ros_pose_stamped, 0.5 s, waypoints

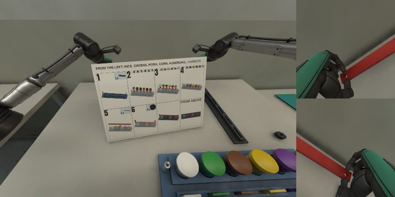R 676 -304 108, 0 0 -100, 100 2 0, 10, tips 17 29 107, 18 63 108, 6 45 63, -10 42 56, -22 42 51. L 669 189 108, 0 0 -100, -100 -1 0, 10, tips 18 -29 107, 18 -63 109, 6 -45 63, -10 -42 56, -22 -41 51. Base. Head -2 34. Camera 161 -4 411, 72 -3 -70, -4 -100 1
right_pose: {position: {x: 0.6764, y: -0.3045, z: 0.1080}, orientation: {x: -0.700, y: -0.714, z: -0.001, w: 0.002}}
right_gripper: {position: 0.0102}
right_thumb: {thumb_x: 0.0172, thumb_y: 0.0288, thumb_z: 0.1065}
right_index: {index_x: 0.0178, index_y: 0.0635, index_z: 0.1084}
right_middle: {middle_x: 0.0063, middle_y: 0.0447, middle_z: 0.0628}
right_ring: {ring_x: -0.0102, ring_y: 0.0421, ring_z: 0.0562}
right_little: {little_x: -0.0218, little_y: 0.0416, little_z: 0.0514}
left_pose: {position: {x: 0.6686, y: 0.1892, z: 0.1080}, orientation: {x: -0.712, y: 0.702, z: 0.001, w: 0.001}}
left_gripper: {position: 0.0102}
left_thumb: {thumb_x: 0.0177, thumb_y: -0.0286, thumb_z: 0.1068}
left_index: {index_x: 0.0177, index_y: -0.0631, index_z: 0.1089}
left_middle: {middle_x: 0.0064, middle_y: -0.0446, middle_z: 0.0628}
left_ring: {ring_x: -0.0103, ring_y: -0.0421, ring_z: 0.0562}
left_little: {little_x: -0.0218, little_y: -0.0414, little_z: 0.0507}
base: {forward: 0.0000, left: 0.0000, turn_left: 0.000}
head: {pan: -0.040, tilt: 0.602}

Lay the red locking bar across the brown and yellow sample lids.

right_pose: {position: {x: 0.6714, y: -0.3094, z: 0.2242}, orientation: {x: -0.700, y: -0.714, z: 0.000, w: 0.002}}
right_gripper: {position: 0.0000}
right_thumb: {thumb_x: 0.0172, thumb_y: 0.0322, thumb_z: 0.1040}
right_index: {index_x: 0.0191, index_y: 0.0557, index_z: 0.1050}
right_middle: {middle_x: 0.0063, middle_y: 0.0447, middle_z: 0.0627}
right_ring: {ring_x: -0.0105, ring_y: 0.0419, ring_z: 0.0564}
right_little: {little_x: -0.0211, little_y: 0.0408, little_z: 0.0521}
left_pose: {position: {x: 0.6638, y: 0.1843, z: 0.2244}, orientation: {x: -0.713, y: 0.701, z: 0.002, w: 0.000}}
left_gripper: {position: 0.0000}
left_thumb: {thumb_x: 0.0180, thumb_y: -0.0316, thumb_z: 0.1047}
left_index: {index_x: 0.0191, index_y: -0.0546, index_z: 0.1053}
left_middle: {middle_x: 0.0064, middle_y: -0.0447, middle_z: 0.0628}
left_ring: {ring_x: -0.0105, ring_y: -0.0424, ring_z: 0.0561}
left_little: {little_x: -0.0212, little_y: -0.0409, little_z: 0.0508}
base: {forward: 0.0001, left: 0.0002, turn_left: 0.000}
head: {pan: -0.038, tilt: 0.600}
